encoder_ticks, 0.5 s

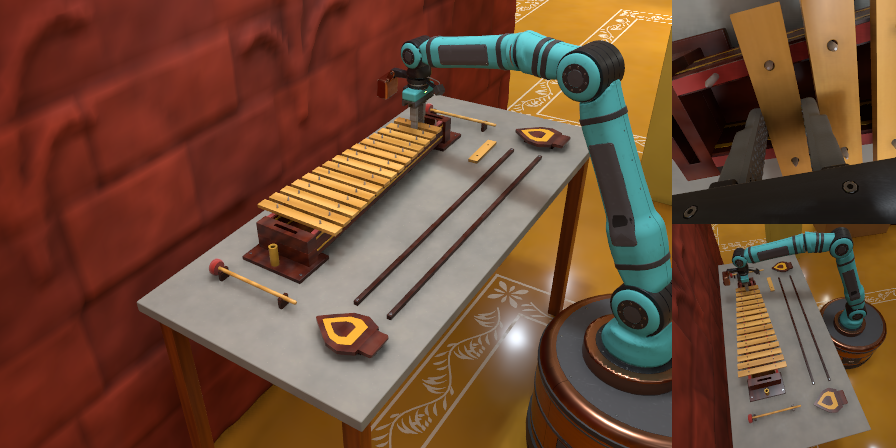R joints 44 21 83 0 76 -14, 639 -553 865, 1 0 -100, 51 86 1, 29. Base. Camera 643 1367 1800, 11 -82 -56, -99 -10 -5
2547,2284,2993,2053,2911,1894,29,0,0,2048

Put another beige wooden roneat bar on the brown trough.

2547,2286,2997,2053,2907,1888,44,0,0,2048
